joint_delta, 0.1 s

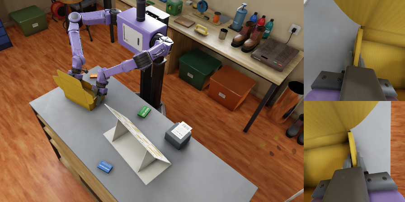R joints 92 37 67 98 -108 -58 80, 602 -117 860, 53 12 -84, 22 -97 0, 17. L joints 108 17 47 101 -97 -65 125, 555 95 845, 50 13 -86, 22 -98 -2, 14. Torso joints 741. Base. Camera 1098 1036 2065, -51 -42 -75, -69 73 6

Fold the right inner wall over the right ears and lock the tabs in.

R476479490466484507501494 L484488492483482503508498 T498 B500500500
